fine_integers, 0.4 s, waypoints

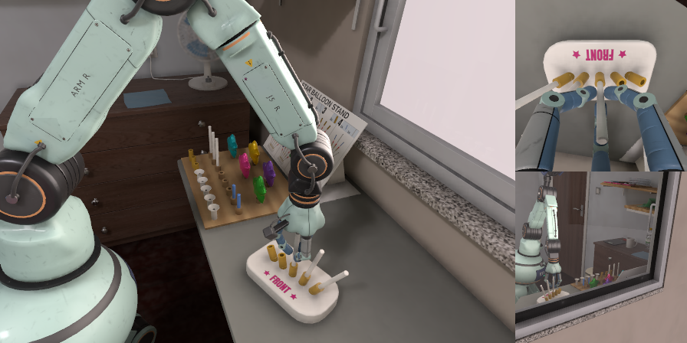R 302 -315 113, 2 3 -100, 63 78 3, 14, tips 0 -15 146, 12 6 146, -14 7 146. Base. Camera -148 -546 652, 66 51 -56, 62 -78 3
30189,-31467,11282,10425,29565,466,1352,0,-1542,14580,1165,650,14610,-1375,721,14604,0,0,0

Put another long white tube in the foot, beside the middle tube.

30183,-31458,11306,10424,29562,467,2484,0,-2003,14682,1825,1006,14615,-1847,1007,14609,-6,-1,-1
